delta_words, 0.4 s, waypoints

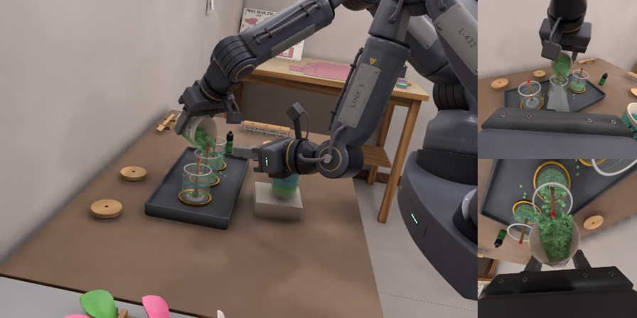R -72 337 959, -37 83 42, -75 0 -66, 51. L 45 337 842, -76 27 60, 62 1 78, 0. Base. Camera 462, 5 39 92, 99 -12 0

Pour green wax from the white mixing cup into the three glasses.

R left 2 down 4 tipnear 4 tipright 4 close 4 L right 1 up 1 near 1 tipaway 0 B500500500
